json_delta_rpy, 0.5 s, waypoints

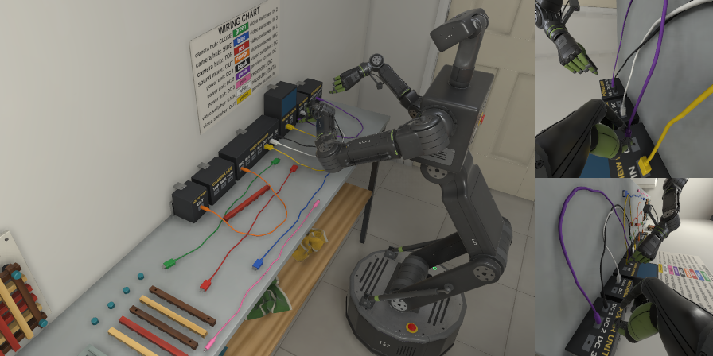R 579 -345 949, 82 3 -57, -3 100 1, 9, tips 16 29 124, 16 64 126, 6 43 74, -10 40 66, -21 39 60. L 612 -100 908, 80 -1 -60, 1 100 0, 0, tips 14 -36 125, 16 -57 127, 7 -45 62, -10 -43 56, -22 -42 51. Base. Camera -124 1411 1911, 41 -67 -62, -86 -51 -1

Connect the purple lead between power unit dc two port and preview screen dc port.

{"right": {"position": {"x": -0.1, "y": -0.4, "z": -0.1}, "thumb": {"thumb_x": 0.5, "thumb_y": -0.3, "thumb_z": 0.0}, "index": {"index_x": 0.0, "index_y": -0.3, "index_z": 0.0}, "middle": {"middle_x": 0.3, "middle_y": 0.2, "middle_z": -0.2}, "ring": {"ring_x": 0.0, "ring_y": -0.1, "ring_z": 0.0}, "little": {"little_x": 0.0, "little_y": 0.1, "little_z": -0.2}}, "left": {"position": {"x": 3.2, "y": 1.2, "z": -4.4}, "rotation": {"roll": 0.2, "pitch": 0.2, "yaw": -1.0}, "thumb": {"thumb_x": 1.0, "thumb_y": -13.9, "thumb_z": -4.0}, "index": {"index_x": 3.0, "index_y": 15.0, "index_z": -5.0}, "ring": {"ring_x": -0.3, "ring_y": 0.6, "ring_z": 0.1}, "little": {"little_x": 0.5, "little_y": 0.4, "little_z": 0.8}}, "base": {"forward": 0.1, "left": 0.0, "turn_left": 0.0}}
